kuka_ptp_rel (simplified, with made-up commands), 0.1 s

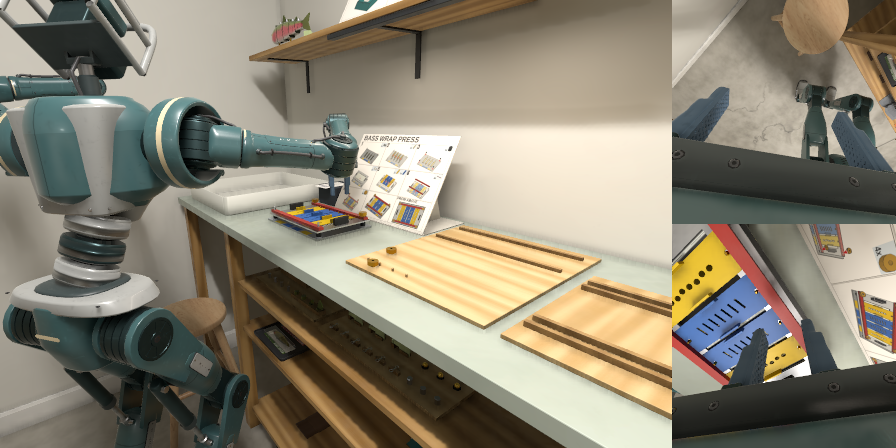R joints 74 53 -60 78 -103 104 -11, 525 -382 100, 0 0 -100, 53 -85 0, 37. L joints -12 116 27 111 118 -93 30, 365 370 236, 0 0 -100, 0 -100 0, 110. Torso joints 369. Base. Camera -602 -726 327, 92 29 -28, 29 -96 -3

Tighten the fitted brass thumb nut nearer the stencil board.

R: PTP_REL {A1 -0.43, A2 2.60, A3 -0.05, A4 1.24, A5 0.90, A6 -0.52, A7 -11.41}
